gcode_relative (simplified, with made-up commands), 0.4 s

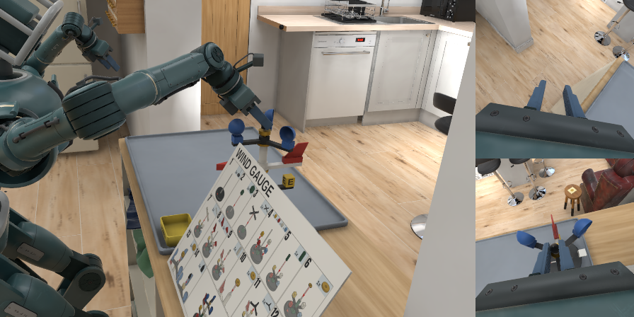R 600 -271 1077, 69 0 -72, 0 -100 0, 17. L 310 448 1048, 55 38 -74, 57 -82 0, 35. Base. Camera 194 -1227 1450, 31 86 -41, 95 -32 4

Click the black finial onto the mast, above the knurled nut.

T1 G91 G1 X0.1 Y0.0 Z5.1 A0.0 B0.0 C0.0 S0.0
